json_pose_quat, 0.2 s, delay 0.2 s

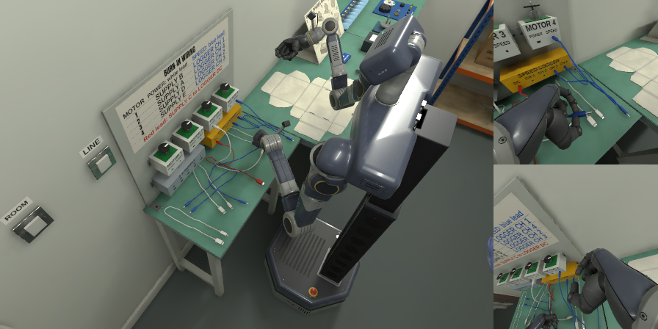R 489 -323 372, 11 87 -48, 93 -26 -26, 6, tips 17 32 106, 18 63 108, 6 43 74, -10 40 66, -21 39 60. L 397 -91 114, -16 -47 -87, -96 28 3, 0, tips 15 -35 107, 21 -54 108, 6 -45 63, -10 -43 56, -22 -42 51. Base. Camera 37 769 1216, 28 -52 -81, -86 -51 2
{"right": {"position": [0.489, -0.323, 0.372], "rotation": [0.390, -0.722, -0.467, -0.329], "gripper": 0.006, "thumb": [0.017, 0.032, 0.106], "index": [0.018, 0.063, 0.108], "middle": [0.006, 0.043, 0.074], "ring": [-0.010, 0.040, 0.066], "little": [-0.021, 0.039, 0.060]}, "left": {"position": [0.397, -0.091, 0.114], "rotation": [0.214, 0.582, -0.772, 0.142], "gripper": 0.000, "thumb": [0.015, -0.035, 0.107], "index": [0.021, -0.054, 0.108], "middle": [0.006, -0.045, 0.063], "ring": [-0.010, -0.043, 0.056], "little": [-0.022, -0.042, 0.051]}, "base": [0.000, 0.000, 0.000]}

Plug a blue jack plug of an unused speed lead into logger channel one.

{"right": {"gripper": 0.007, "middle": [0.006, 0.044, 0.073]}, "left": {"position": [0.411, -0.100, 0.121], "rotation": [0.189, 0.742, -0.619, 0.175], "thumb": [0.017, -0.048, 0.099], "index": [0.022, -0.042, 0.099], "ring": [-0.011, -0.043, 0.055], "little": [-0.021, -0.042, 0.051]}}
